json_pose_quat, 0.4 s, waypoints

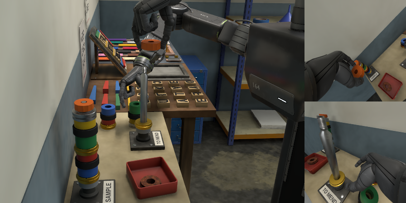R 494 -141 955, 0 59 -81, 100 -1 -1, 35, tips 12 7 104, 12 73 105, 5 37 55, -8 34 48, -18 35 43. L 548 119 1195, 0 0 -100, -93 36 0, 20, tips 14 -17 104, 13 -61 106, 5 -37 53, -8 -36 47, -18 -35 42. Base. Camera 782 724 1346, -34 -86 -39, -93 36 3
{"right": {"position": [0.494, -0.141, 0.955], "rotation": [0.220, -0.676, -0.669, -0.217], "gripper": 0.035, "thumb": [0.012, 0.007, 0.104], "index": [0.012, 0.073, 0.105], "middle": [0.005, 0.037, 0.055], "ring": [-0.008, 0.034, 0.048], "little": [-0.018, 0.035, 0.043]}, "left": {"position": [0.548, 0.119, 1.195], "rotation": [0.002, -0.564, 0.826, 0.000], "gripper": 0.020, "thumb": [0.014, -0.017, 0.104], "index": [0.013, -0.061, 0.106], "middle": [0.005, -0.037, 0.053], "ring": [-0.008, -0.036, 0.047], "little": [-0.018, -0.035, 0.042]}, "base": [0.000, 0.000, 0.000]}

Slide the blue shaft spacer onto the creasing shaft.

{"right": {"position": [0.556, -0.221, 0.940], "rotation": [0.219, -0.674, -0.670, -0.220], "gripper": 0.038, "thumb": [0.013, 0.005, 0.104], "index": [0.013, 0.074, 0.105], "middle": [0.005, 0.037, 0.062], "ring": [-0.008, 0.035, 0.055], "little": [-0.017, 0.032, 0.049]}, "left": {"position": [0.550, 0.118, 1.194], "gripper": 0.005, "thumb": [0.016, -0.038, 0.098], "index": [0.015, -0.040, 0.099], "ring": [-0.008, -0.035, 0.048]}}
